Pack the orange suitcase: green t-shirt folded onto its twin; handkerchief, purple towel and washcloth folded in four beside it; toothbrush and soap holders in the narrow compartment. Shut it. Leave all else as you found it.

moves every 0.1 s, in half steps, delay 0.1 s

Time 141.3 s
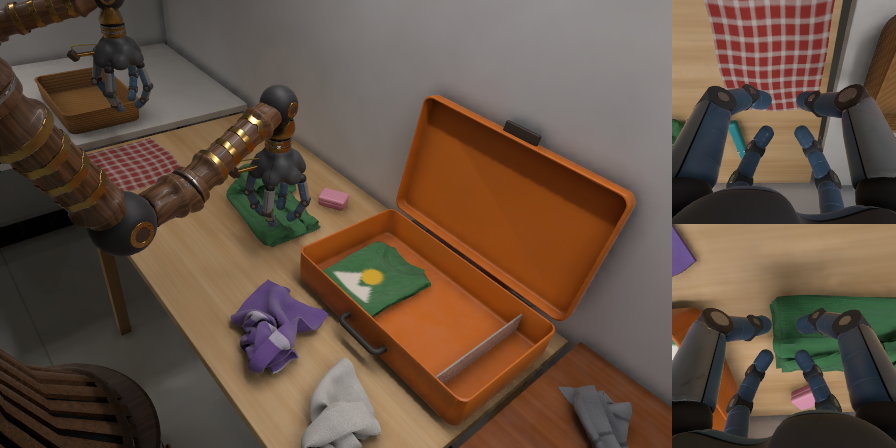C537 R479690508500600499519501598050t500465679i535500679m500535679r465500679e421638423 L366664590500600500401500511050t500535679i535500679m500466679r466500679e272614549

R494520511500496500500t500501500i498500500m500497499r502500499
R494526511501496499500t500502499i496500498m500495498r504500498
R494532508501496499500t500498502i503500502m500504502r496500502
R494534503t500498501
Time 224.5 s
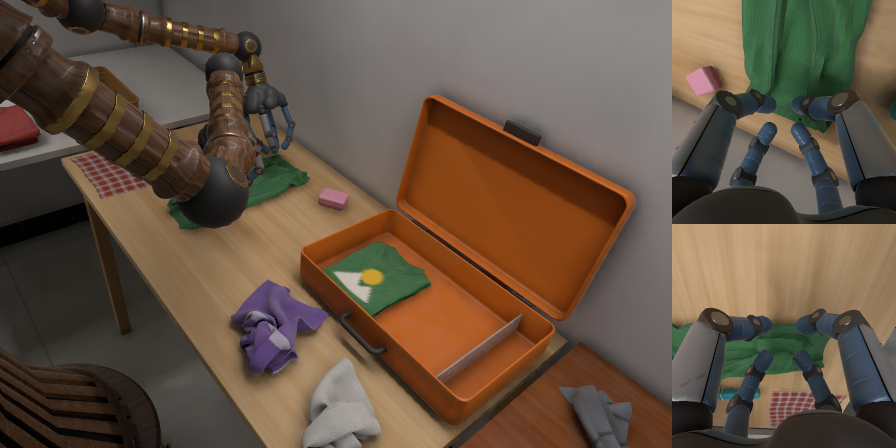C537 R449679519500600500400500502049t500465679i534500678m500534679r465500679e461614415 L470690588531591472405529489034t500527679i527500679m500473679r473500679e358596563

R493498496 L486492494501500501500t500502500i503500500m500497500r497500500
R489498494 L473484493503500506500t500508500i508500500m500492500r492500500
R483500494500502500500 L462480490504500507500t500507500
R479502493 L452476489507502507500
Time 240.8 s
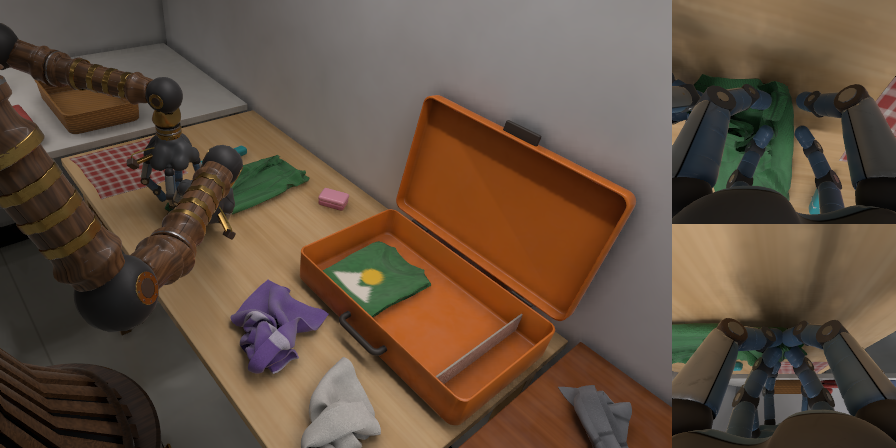C537 R428702514465583543408461502007t500486674i512498673m500513673r486499673e433635381 L410703535499600500401500488050t500535679i535500679m500465679r465500679e309618553

L500510497
hold
Lm500499500
hold
hold
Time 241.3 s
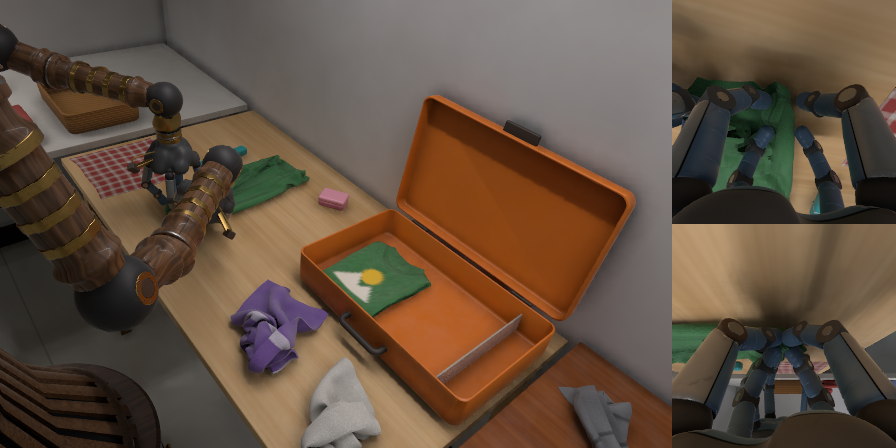C537 R428702514465583543408461502007t500486674i512498673m500513673r486499673e433635381 L411705535500600500401500488049t500535679i535500679m500466678r465500679e309618552

hold
Lm500498500
L499502499
L499504499m500498501
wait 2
L500502497
L500504497
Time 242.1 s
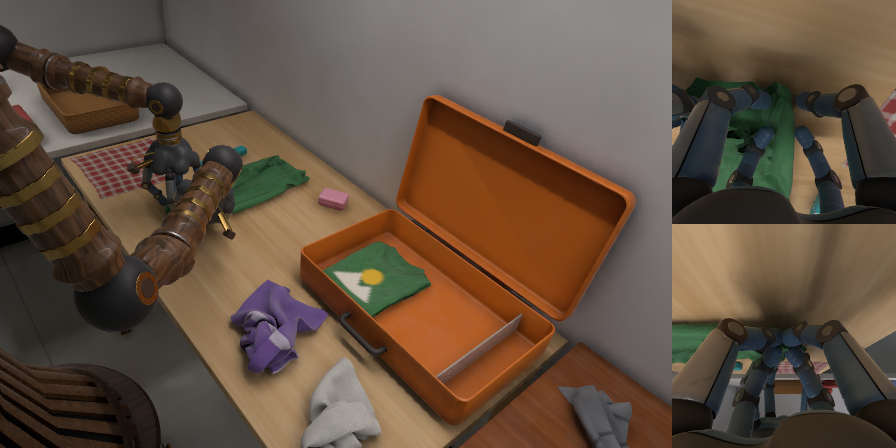C537 R428702514465583543408461502007t500486674i512498673m500513673r486499673e433635381 L411705535500600501401500488049t500535679i535500679m500466678r465500679e309618552

L499504499
Lm500497502
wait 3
L499504499t500499500i498500500m501499501r501500500
Lt500494498i492500497m501506498r507500497
Rt500513492 Lt500498500i498500500m500501501r502500500
L497504497t500497499i495500498m500504499r505500499
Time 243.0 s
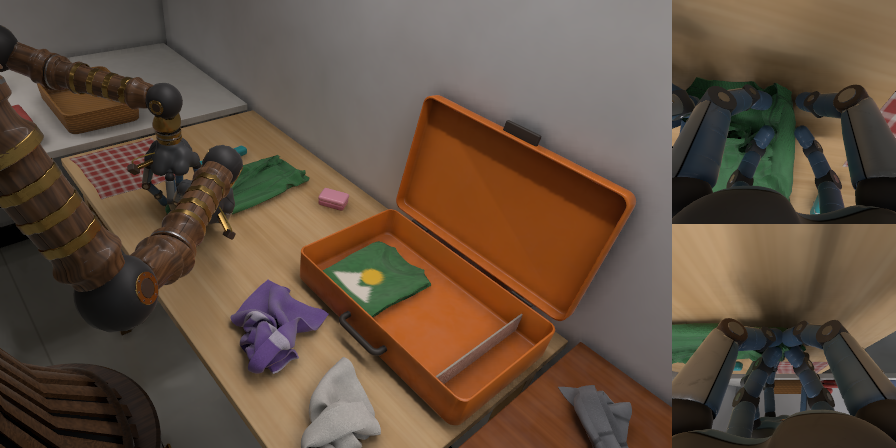C537 R428702514465583543408461502007t500486674i512498673m500513673r486499673e433635381 L411705535501600501401501488046t500533679i533500678m500468678r467500678e309618552

Lt500493497i489500496m500510496r511500496
Rr521501486 Lt500499500i500500501m501499501r499500500
Rm500479486 Lt500495498i493500497m501506498r506500497
L499502499t500488495i484500492m501516493r515500493
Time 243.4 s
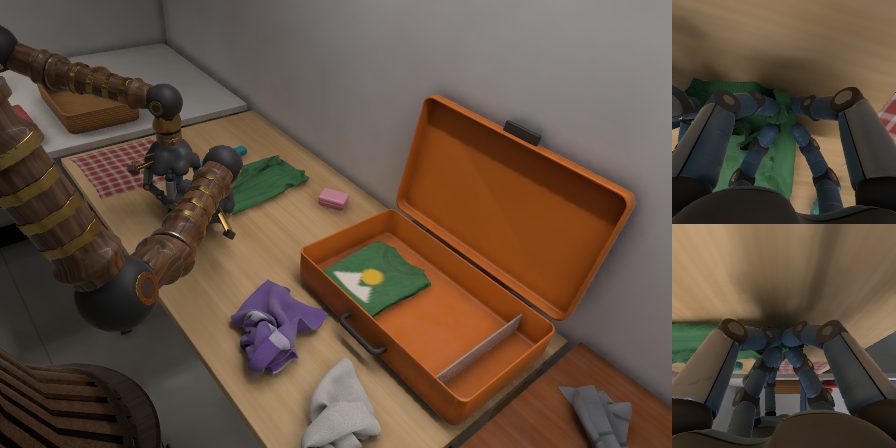C537 R428702514465583543408461502007t500486674i512498673m500513673r486499673e433635381 L411706535500600501401500488033t500527677i525500676m499474675r475500676e309619552

L499504499t500482491i475500486m500524487r525500487
Lt500487493i482500490m500518490r518500490
Lt500496499i493500497m500507498r507500498
L499500499t500500501i498500500m500501501r500500501
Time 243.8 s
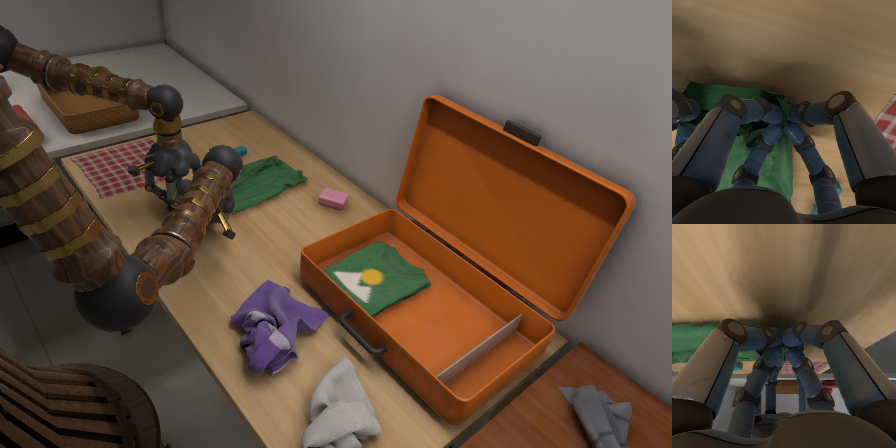C537 R428702514465583543408461502007t500486674i512498673m500513673r486499673e433635381 L411707535500600500401500488011t500517673i514500671m500486671r487500671e309619551

L499502499t500502502i501500502m500497502r496500503
L499504499t500503502i503500503m500495503r495500503
Lt500504503i505500504m500494504r493500504
Lt500504503i506500504m500492505r493500504
L500504497i505500503
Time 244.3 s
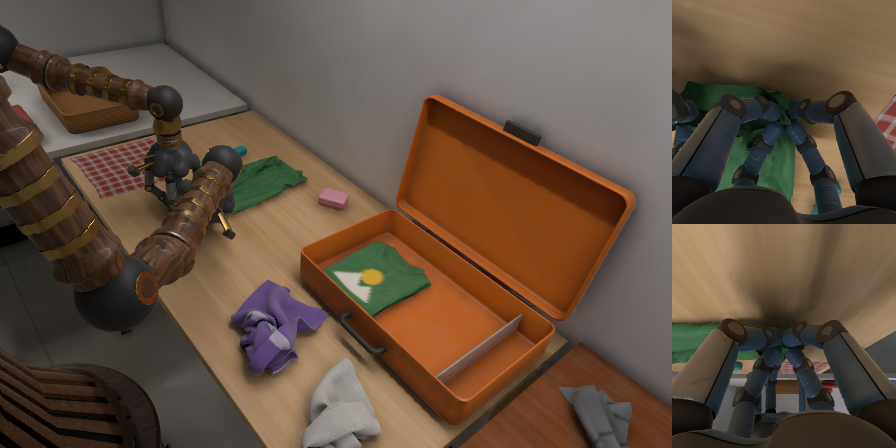C537 R428702514465583543408461502007t500486674i512498673m500512673r486499674e433635381 L410707535500600500401500488017t500521676i518500675m500485672r482500674e309619551

Lt500502501i504500502m500492505r496500503
Lt500501501i504500502r496500502
Lt500501501m501491505r496500502
Lt500499500i502500501m501493504r498500501
L500504500
Lt500495497i496500498m500499501r504500498
Lt500489495i487500494m500507497r513500494
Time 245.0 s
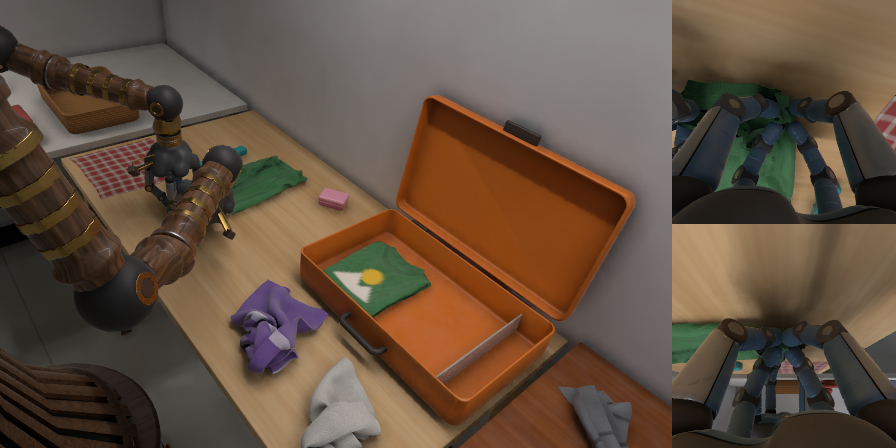C537 R428702514465583543408461502007t500486674i512498673m500512673r486499674e433635381 L410707535500600501401500488019t500523678i520500676m500484673r479500676e309619551

Lt500485492i480500489m500514493r520500489
Lm500514492
Lt500487492i479501487m501517490r517499489
Lt500486492i478500486m501518489r516499489
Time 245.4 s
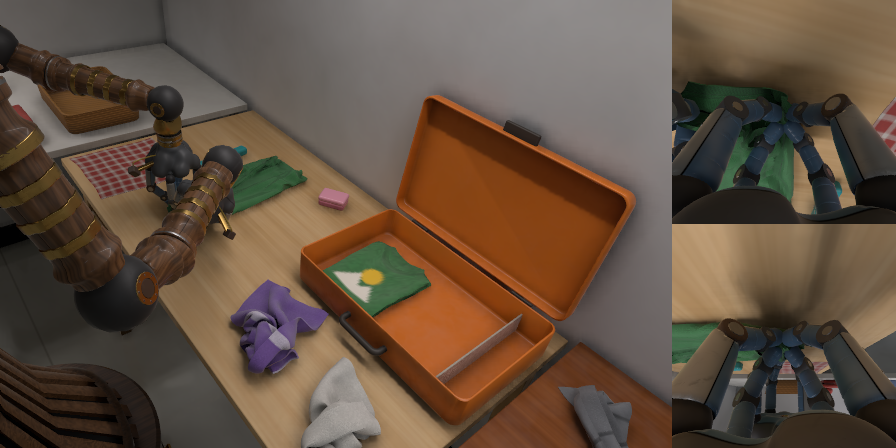C537 R428702514465583543408461502007t500486674i511498673m500512673r486499674e433635381 L411707535500600500401500488008t500515674i514500674m499488672r490501671e310619551

L497504497m501518489
Lm502518489r514499491
hold
L499504499t500486492i477501486
Ri480502487 Li477501485r514498490
Lt500486491m502519488
Lt500486491r515498490
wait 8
Ri480502486
hold
R497496494499500499500 L496500496496500499500
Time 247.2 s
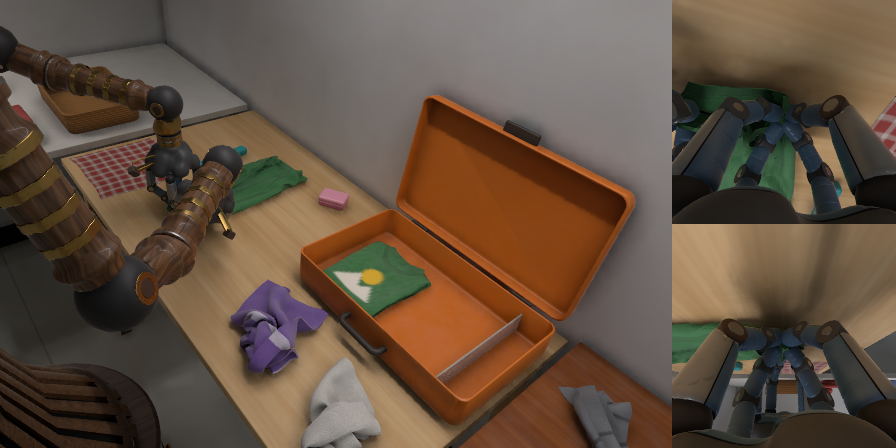C537 R428702514465583543408461502007t500486674i511498673m500512673r486499674e433635381 L411707535500600501401500488006t500514675i514499674m498489672r493502671e309619551

R494494492497500497500 L492496492493498496500
R492492489494498494500 L486492489492498492500
R487492484492496492500 L483486486490498490500
R483490480487496490500 L480480483486496489500t500485491i476501485
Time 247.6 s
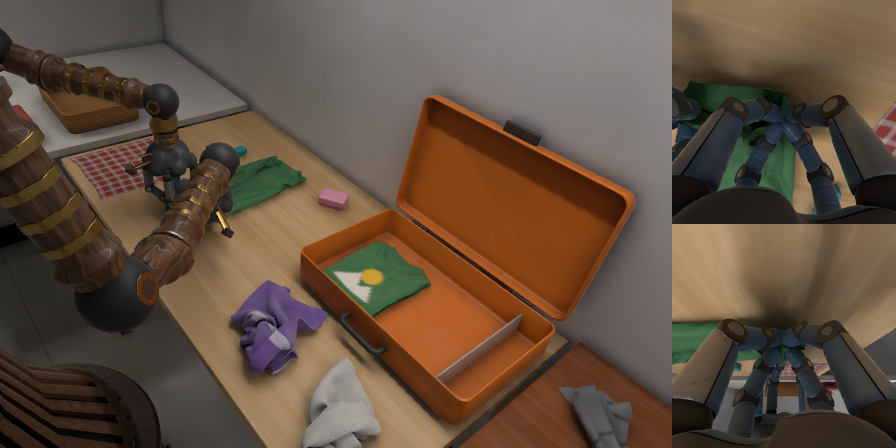C537 R427702512467585541407463502007t500486674i511498673m500512673r486499674e434635381 L409706533503600496401503488006t500514675i514499675m498489672r493502671e305619551

R483488480486496489500 L477478480483496486500i476501484
R482488479486496486500 L475478477484496484500m502520487
R480490477486496486500 L475478477484496484500
R479492479487496487500 L475480477487496487500r515498490
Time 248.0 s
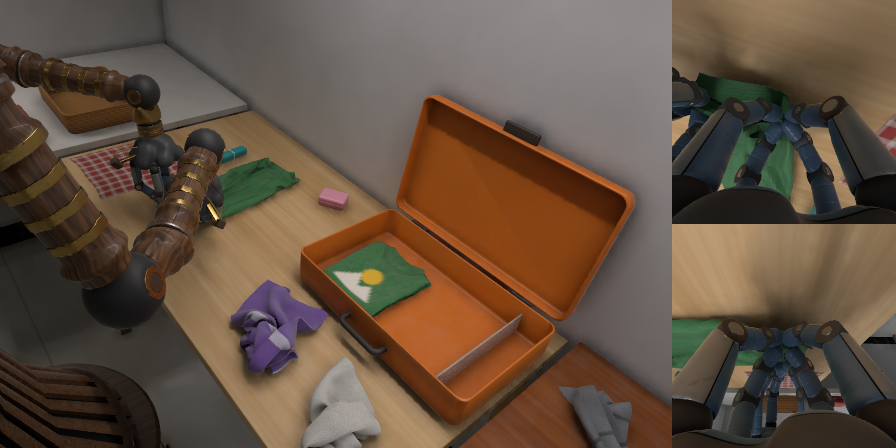C537 R424700508474591531404472503007t500486674i511498673m500512673r486499674e436634382 L405702529514598486402512484006t500514675i514498675m498488673r493502671e292618548

R479492479492496489500 L475482477492496489500
R479488476497498492500 L476486476497496492500i475501483r515498489
R480488475500498494500 L476488476500496494500t500485490
R482490479504498496500 L480490477501496496500
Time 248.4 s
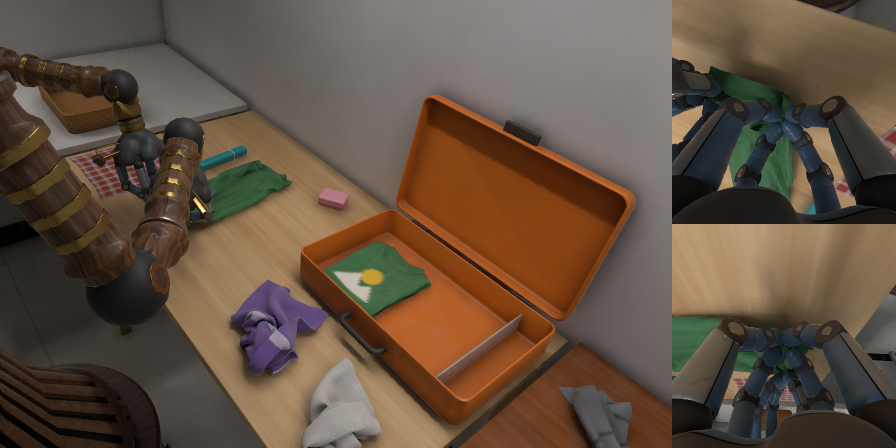C537 R419698503481595525402480502007t500486674i511498673m500512673r486499674e437634381 L400698524523595480404519480006t500514675i514499675m498488673r493502671e280617545

R483494483504498496500 L482492482503498497500
R486494486503498497500 L484494484504498499500
R489496489 L490494487503498497500e489490508
R496498493 L496496493e496488513
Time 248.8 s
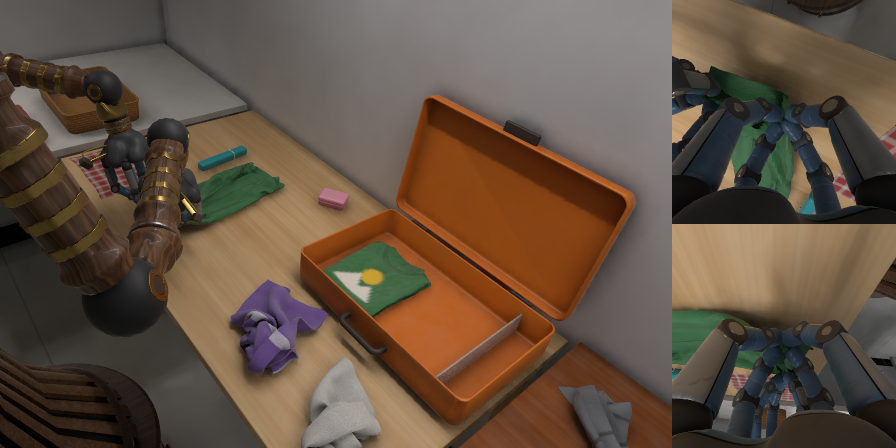C537 R416696500484595527401483501007t500486674i511498673m500512673r486499674e438633377 L395696520526595483405522478006t500514675i514499675m498488673r493502671e274615543

Le501496507
hold
hold
hold
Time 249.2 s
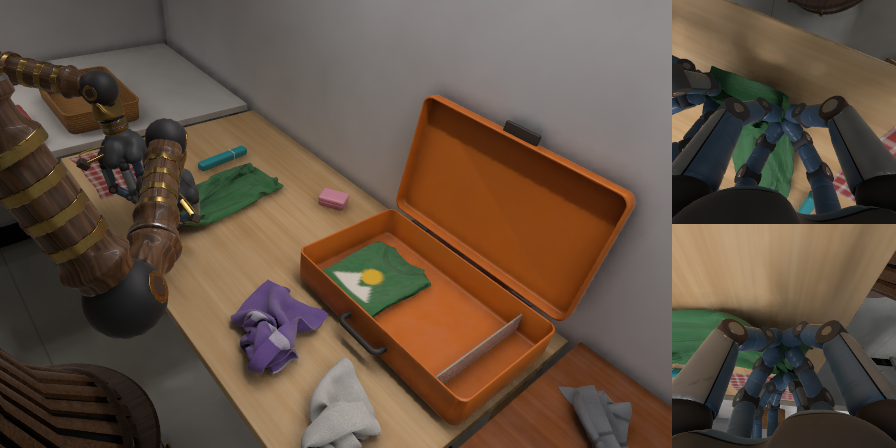C537 R415696499484595527401483500007t500486674i511498673m500512673r486499674e438633376 L395696520527595483405523478006t500514675i514499675m498488673r493502671e274614545

R499498496501500499500
hold
hold
hold
